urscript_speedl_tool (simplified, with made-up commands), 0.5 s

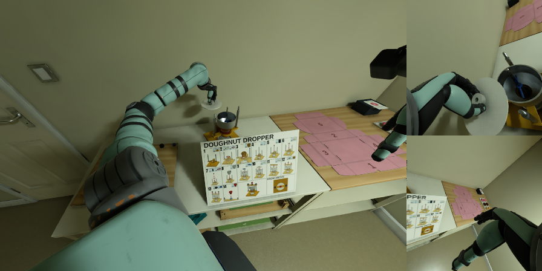R 299 174 159, 0 100 0, 79 0 61, 81, tips 13 -10 103, 18 89 104, 3 90 105. L 30 375 662, 0 100 0, -50 0 -87, 20, tips 13 -23 104, 18 -55 105, 3 -55 105. Base. Head 52 41. Camera 655, -3 69 73, 100 4 0

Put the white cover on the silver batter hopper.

right: speedl(in_tool([0.000, 0.000, 0.000, 0.00, 0.00, 0.00]), a=5)
right: rq_move(0)
right: set_thumb([0.000, 0.000, 0.000])
right: set_index([0.000, 0.000, 0.000])
right: set_middle([0.000, 0.000, 0.000])
left: speedl(in_tool([0.033, -0.036, -0.029, 0.00, 0.01, 0.11]), a=5)
left: rq_move(237)
left: set_thumb([-0.002, 0.007, 0.003])
left: set_index([0.001, -0.002, 0.001])
left: set_middle([0.000, -0.002, 0.002])
set_base([0.000, 0.000, 0.000])
set_head([0.00, 0.00])
